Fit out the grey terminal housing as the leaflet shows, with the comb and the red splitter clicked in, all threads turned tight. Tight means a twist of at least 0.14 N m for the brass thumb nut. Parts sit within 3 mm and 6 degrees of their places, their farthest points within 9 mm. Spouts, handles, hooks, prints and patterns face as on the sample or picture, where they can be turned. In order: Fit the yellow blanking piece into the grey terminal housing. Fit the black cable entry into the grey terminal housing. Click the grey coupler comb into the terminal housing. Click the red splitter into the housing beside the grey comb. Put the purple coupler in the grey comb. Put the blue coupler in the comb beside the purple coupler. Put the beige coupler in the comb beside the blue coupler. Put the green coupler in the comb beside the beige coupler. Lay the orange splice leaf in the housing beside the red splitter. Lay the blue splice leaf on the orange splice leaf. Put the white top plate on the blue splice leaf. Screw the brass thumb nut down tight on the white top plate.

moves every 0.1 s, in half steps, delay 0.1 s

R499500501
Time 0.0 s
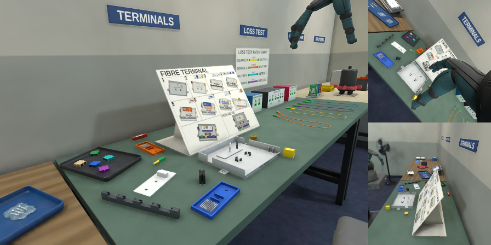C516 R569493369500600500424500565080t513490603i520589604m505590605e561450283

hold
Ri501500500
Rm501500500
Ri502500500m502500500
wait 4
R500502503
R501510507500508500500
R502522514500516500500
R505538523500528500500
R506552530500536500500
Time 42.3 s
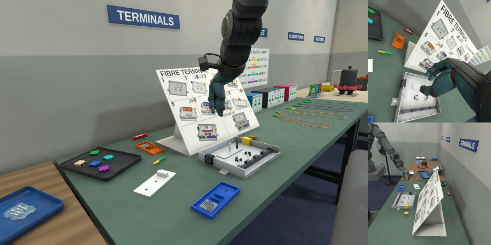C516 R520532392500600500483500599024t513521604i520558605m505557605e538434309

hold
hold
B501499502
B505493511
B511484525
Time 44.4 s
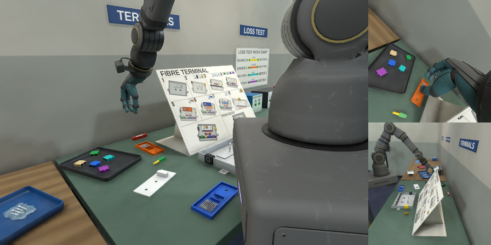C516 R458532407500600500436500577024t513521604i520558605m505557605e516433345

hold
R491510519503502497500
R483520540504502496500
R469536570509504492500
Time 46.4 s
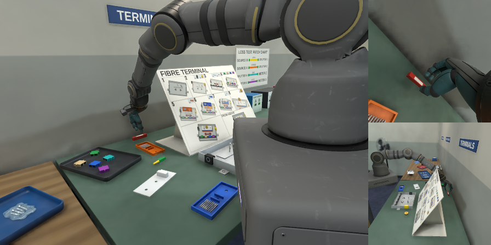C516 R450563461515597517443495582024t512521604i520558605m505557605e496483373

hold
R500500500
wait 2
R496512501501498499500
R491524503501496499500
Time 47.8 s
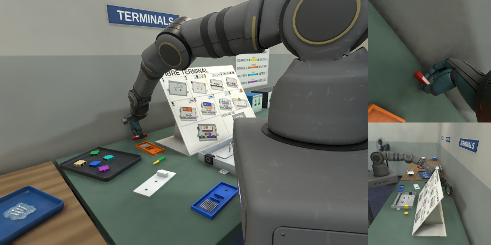C516 R449571462516597518441495581013t513526604i520552605m505551605e497491375

Rt500504500i500495500m500495500
Rt500499500i500495500m500500499
Ri500495500m500501499
Rt500503499i499499499m500497499
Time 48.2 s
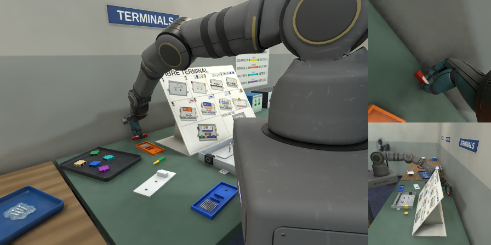C516 R448571462515597518441494581009t513526605i520548606m506548605e497491375

R501500499t501511497i499497498m500494498
R503488497t502516495i498495497m499492497
R504472496i499495498m499493497
R503454492t501514496
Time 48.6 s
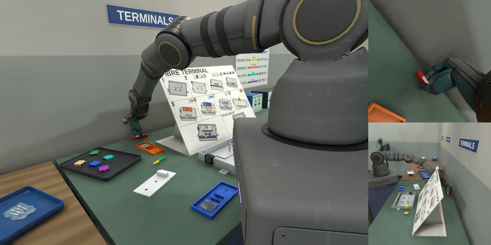C516 R449571462516597518441495581007t513528604i520547605m505547605e497491375

R503448483i499494498
R502448476m500493497
R502452473
R502466479
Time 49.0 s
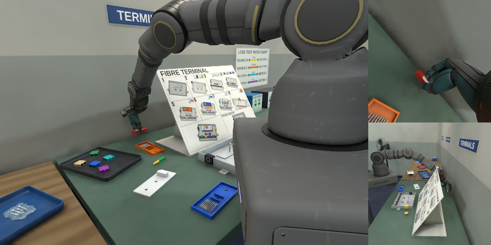C516 R449563459515597518441494581006t513528604i520547605m506547605e496482373

Rt501514495m499492496
Ri499493498
Rt501515495
hold
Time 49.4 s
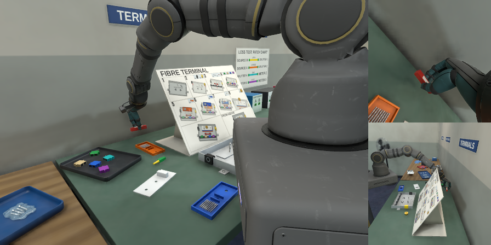C516 R449560457515597518441495581006t513528604i520547605m505547605e495477370

hold
B500504500
B501516500
B502531500
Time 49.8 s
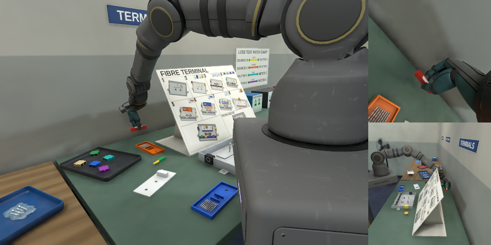C516 R449560456515597518441495581006t513528604i520547605m505547605e495477370

R497496494 B503539500
B502536500
B501522500
hold
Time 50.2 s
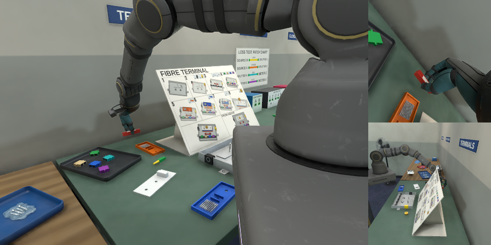C516 R445559441516597518441495581006t513528604i520547605m505547605e491477357

hold
hold
hold
hold
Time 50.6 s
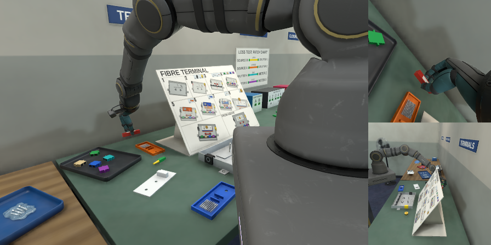C516 R446560442516597518441495581006t513528604i520547605m505547605e491477355

hold
R503500497
R516498485
R534498469500498500500
R557494444499496499500t500514495m499491496
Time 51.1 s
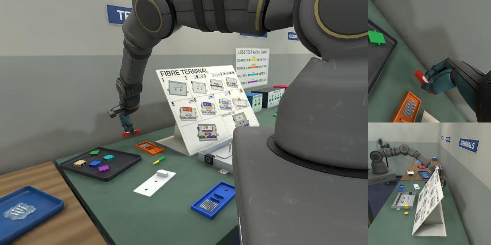C516 R446560441516597518441495581006t513528604i520547605m505547605e491476355

R578494425497494500500
R592494408497492500500
R601496400497492500500
R604496395496492498500
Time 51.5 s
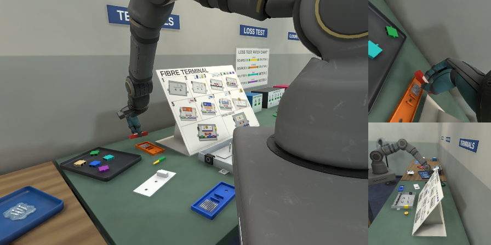C516 R456559432515597518439495579006t513528604i520547605m505547605e494463352

R607494395496492498500
R608494396496492498500
R612494401496492498500
R619494411497492497500
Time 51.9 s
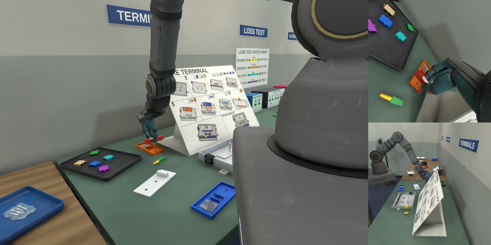C516 R473558415514597517436496577006t513528604i520547605m505547605e503448349

R627494425497492497500
R635496454
R639496482497496500500
R641496513
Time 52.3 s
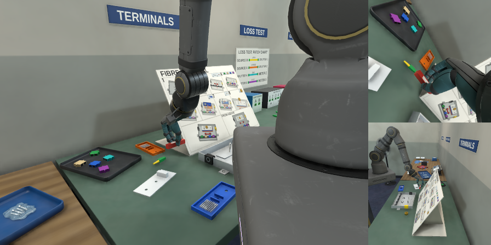C516 R492557403515597517432497574006t513528604i520547605m505547605e514440349

R642496529
R643498530
R645500523
R646504506
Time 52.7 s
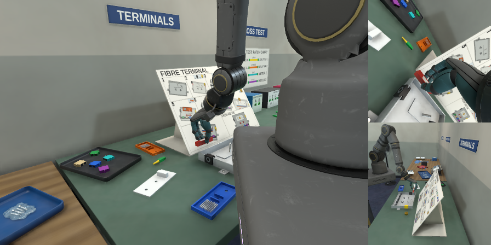C516 R514557406514598516432498573006t513528604i520547605m505547605e527438354

R639512491
R612532483
R580550483
R544554489
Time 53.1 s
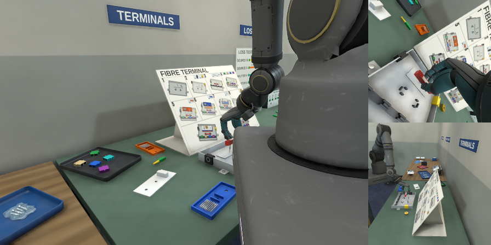C516 R535559406514598516432498573006t513528604i520547605m505547605e538439358

R520546495
R507530499
hold
hold
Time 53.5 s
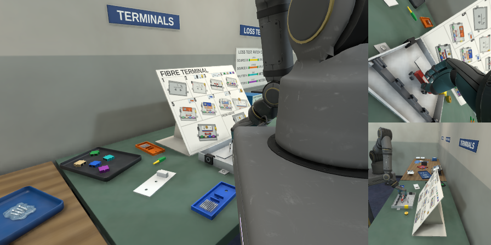C516 R541566404514598516432498573006t513528604i520547605m505547605e539445365

hold
hold
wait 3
R497498500t499514495
hold
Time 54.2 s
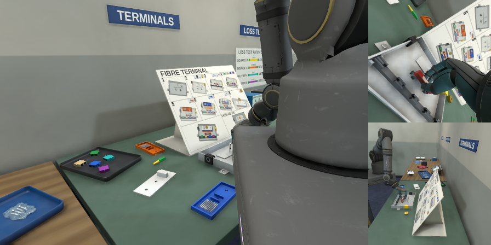C516 R541567404514598516432498573006t513528604i520547605m505547605e539446366

hold
hold
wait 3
R499500501501502501500
R497502500503504500500
